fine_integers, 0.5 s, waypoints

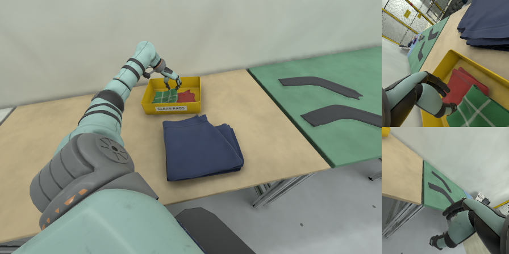R 426 -263 203, 14 3 -99, 96 25 14, 50, tips 13 8 105, 18 71 106, 3 70 105. L 488 580 101, 3 17 -98, -67 73 10, 24, tips 13 -21 104, 17 -58 105, 3 -58 105. Base. Head 43 46. Camera 104 56 539, 44 47 -76, 68 -73 -7
42620,-26301,20260,18704,24091,1704,4959,1290,829,10474,1756,7053,10566,325,7042,10520,48757,58030,10141,-10942,28369,2261,2442,1270,-2075,10428,1741,-5791,10534,330,-5764,10515,0,0,0,7490,7980

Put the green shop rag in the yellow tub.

42606,-26302,20266,18706,24091,1713,4916,1295,835,10475,1750,7008,10565,331,7025,10514,47109,58032,12895,-11696,28538,1415,5576,1262,-338,10432,1744,-7500,10539,328,-7522,10519,-2,0,-3,7469,7980
